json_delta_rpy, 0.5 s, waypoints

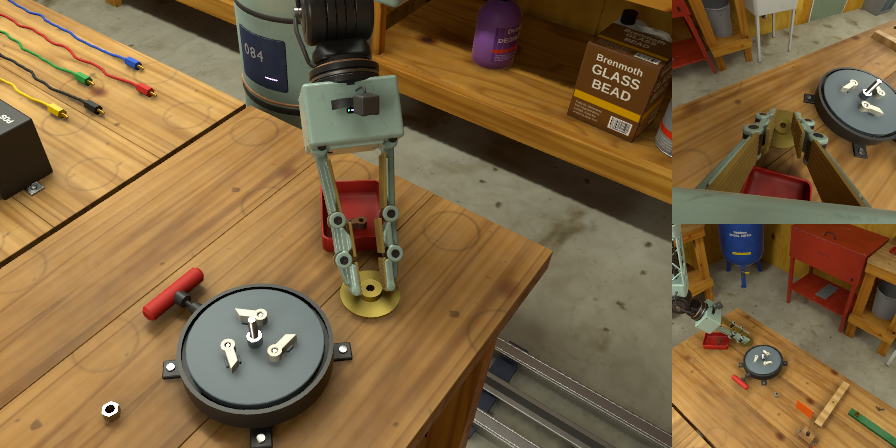R 516 549 38, 47 53 -70, 75 -66 0, 29. Camera 963 853 660, -55 -45 -70, -62 78 -1

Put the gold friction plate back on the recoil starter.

{"arm": {"position": {"x": 51.9, "y": -14.4, "z": 69.6}, "rotation": {"roll": -0.4, "pitch": 0.4, "yaw": -3.3}, "grip": 0.01}}
